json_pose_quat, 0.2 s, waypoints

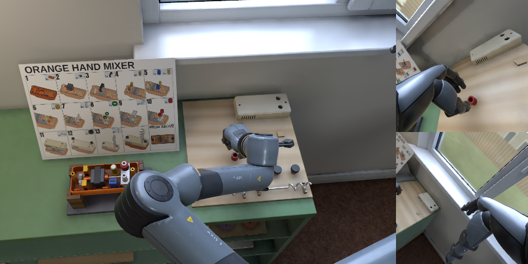R 421 -331 405, 0 0 -100, 100 0 0, 96, tips 17 -13 122, 29 106 123, 6 107 125, -18 107 121. L 535 25 74, 4 0 -100, -100 0 -4, 31, tips 16 -23 123, 26 -71 125, 6 -70 124, -13 -40 66. Camera 104 381 1011, 48 -24 -84, -41 -91 4
{"right": {"position": [0.421, -0.331, 0.405], "rotation": [0.001, -0.709, -0.705, 0.000], "gripper": 0.096, "thumb": [0.017, -0.013, 0.122], "index": [0.029, 0.106, 0.123], "middle": [0.006, 0.107, 0.125], "ring": [-0.018, 0.107, 0.121]}, "left": {"position": [0.535, 0.025, 0.074], "rotation": [0.013, -0.707, 0.706, -0.014], "gripper": 0.031, "thumb": [0.016, -0.023, 0.123], "index": [0.026, -0.071, 0.125], "middle": [0.006, -0.070, 0.124], "ring": [-0.013, -0.040, 0.066]}}

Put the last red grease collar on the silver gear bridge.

{"right": {"index": [0.029, 0.106, 0.124]}, "left": {"position": [0.535, 0.025, 0.070], "rotation": [0.013, -0.709, 0.705, -0.016], "thumb": [0.017, -0.023, 0.123], "ring": [-0.013, -0.040, 0.067]}}
